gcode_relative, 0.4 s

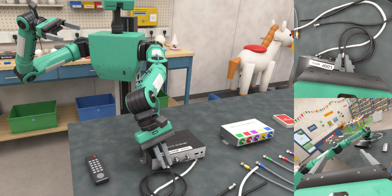R 564 -13 378, 4 98 -19, 95 -10 -31, 110. L 868 474 42, 18 45 -88, 56 -78 -28, 10. Camera 1406 547 492, -89 -23 -40, -25 97 1

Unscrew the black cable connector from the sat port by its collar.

T1 G91 G1 X-0.1 Y-0.3 Z0.4
T2 G91 G1 X0.4 Y-0.7 Z0.0 A0.0 B0.0 C0.0 S25.5
